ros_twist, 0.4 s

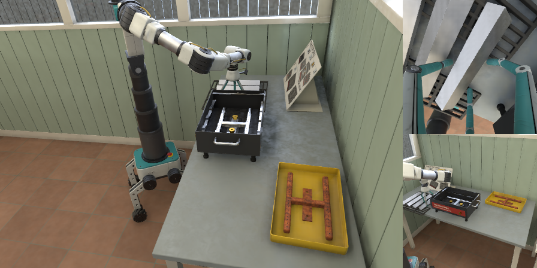R 502 -221 25, 0 0 -100, -48 -87 0, 92, tips 0 -53 200, 45 26 199, -45 26 199. Base. Camera -67 -1710 908, 19 80 -57, 95 -29 -9

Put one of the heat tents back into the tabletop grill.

twist: {linear: {x: 0.000, y: 0.001, z: -0.003}, angular: {x: 0.00, y: 0.00, z: 0.00}}
gripper: {position: 0.088}
thumb: {thumb_x: 0.000, thumb_y: 0.006, thumb_z: 0.000}
index: {index_x: -0.008, index_y: -0.003, index_z: 0.000}
middle: {middle_x: 0.009, middle_y: -0.002, middle_z: 0.000}
cmd_vel: {linear: {x: 0.000, y: 0.000}, angular: {z: 0.000}}
